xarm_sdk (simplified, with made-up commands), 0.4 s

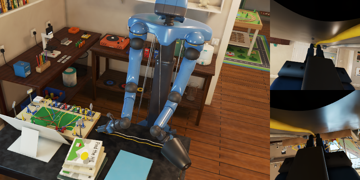R 616 -311 19, 1 -85 -53, 100 1 0, 12. L 619 284 19, 1 85 -53, -100 2 0, 12. Base. Camera 1930 234 1306, -81 -19 -55, -28 96 8
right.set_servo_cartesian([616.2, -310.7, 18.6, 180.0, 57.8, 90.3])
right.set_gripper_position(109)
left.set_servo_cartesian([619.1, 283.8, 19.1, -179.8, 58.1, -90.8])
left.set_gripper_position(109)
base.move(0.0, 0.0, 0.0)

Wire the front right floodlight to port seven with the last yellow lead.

right.set_servo_cartesian([601.3, -305.0, 50.8, 170.7, 53.3, 80.4])
right.set_gripper_position(0)
left.set_servo_cartesian([604.2, 280.2, 51.6, -170.4, 53.4, -80.7])
left.set_gripper_position(4)
base.move(0.4, -0.1, 0.0)
